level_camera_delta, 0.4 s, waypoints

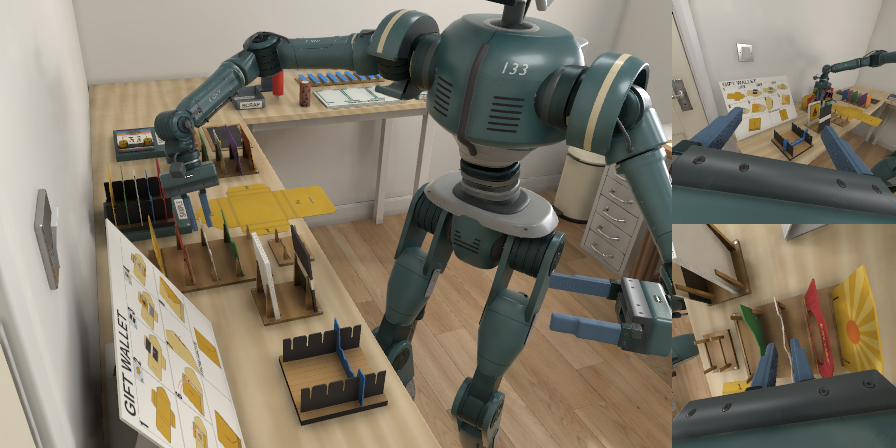R -254 663 1056, 24 94 -24, -93 14 -35, 19. L 304 458 579, -95 7 32, 33 19 93, 110. Base. Camera 773, 2 53 85, 100 -5 0

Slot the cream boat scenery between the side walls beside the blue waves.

R507537502499501501500 L500500500 B500500500
